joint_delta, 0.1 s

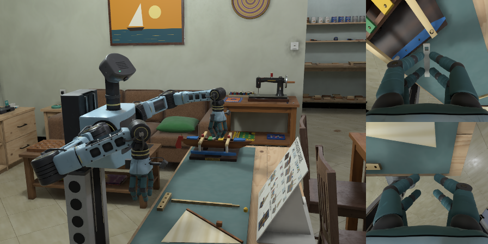R joints 113 104 -92 130 99 -109 117, 303 -402 162, 0 0 -100, 0 -100 0, 26, tips 19 -21 131, 19 21 131, -19 21 131, -19 -21 131. L joints 108 73 -97 95 -84 99 -16, 464 400 157, 1 0 -100, 78 -63 1, 8, tips 19 11 131, 19 -13 131, -19 -12 131, -19 12 131. Torso joints 608. Base. Camera 690 -1534 687, -20 95 -23, 98 21 -2

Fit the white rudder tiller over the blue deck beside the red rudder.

R500500500500500500500501t500500500i500500500m500500500r500500500 L519564515540497542709492t500496499i500506498m500505498r500495498 B500500500
